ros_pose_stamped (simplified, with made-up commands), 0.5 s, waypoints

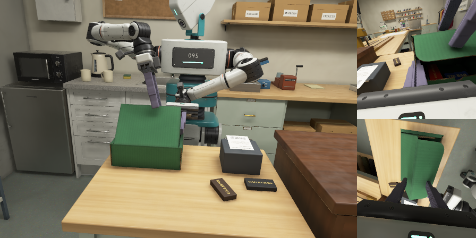R 560 -111 184, 27 28 -92, -96 -1 -29, 60. L 571 -26 101, 98 2 -21, 2 -100 0, 2. Base. Camera 1373 21 417, -94 -6 -32, -8 100 3
right_pose: {position: {x: 0.5600, y: -0.1108, z: 0.1844}, orientation: {x: -0.711, y: 0.674, z: -0.003, w: 0.200}}
right_gripper: {position: 0.0601}
left_pose: {position: {x: 0.5712, y: -0.0258, z: 0.1008}, orientation: {x: -0.778, y: -0.008, z: -0.628, w: 0.006}}
left_gripper: {position: 0.0021}
base: {forward: 0.0000, left: 0.0000, turn_left: 0.000}

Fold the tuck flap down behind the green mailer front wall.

right_pose: {position: {x: 0.5702, y: -0.1110, z: 0.1733}, orientation: {x: -0.711, y: 0.674, z: -0.006, w: 0.201}}
right_gripper: {position: 0.0599}
left_pose: {position: {x: 0.5710, y: -0.0262, z: 0.1004}, orientation: {x: -0.781, y: -0.009, z: -0.625, w: 0.002}}
left_gripper: {position: 0.0000}
base: {forward: 0.0000, left: -0.0001, turn_left: 0.000}
